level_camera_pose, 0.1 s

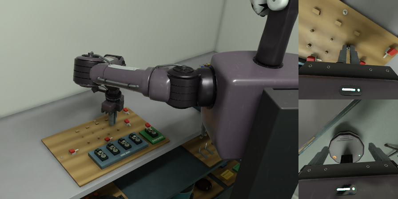R 366 846 1119, 0 100 0, 99 0 15, 110. L -91 859 1159, 0 100 0, 46 0 89, 9. Base. Camera 888, 4 53 85, 100 -8 0
R592712530500600500599500515110 L477715540500600500546500589009 B500500500

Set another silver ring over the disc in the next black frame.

L477712540500600500546500589006
